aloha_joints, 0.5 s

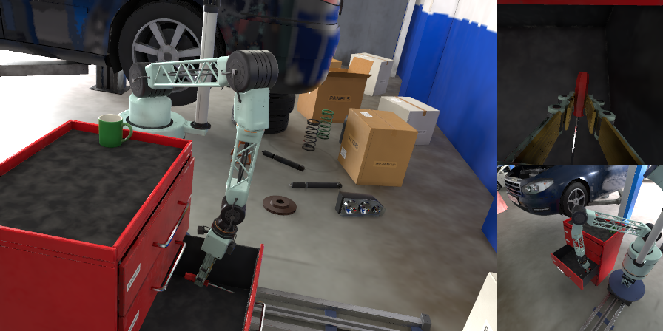R joints -45 68 117 -51 11 17, 453 352 96, -5 -25 -97, -98 18 0, 25. Torso joints 87. Camera 1754 537 1189, -91 -5 -42, -11 99 13
[-0.782, 1.192, 2.047, -0.892, 0.185, 0.296, 0.14, 0.087]

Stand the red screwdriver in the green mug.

[-0.835, 1.062, 1.953, -0.415, 0.554, 0.090, 0.08, 0.087]
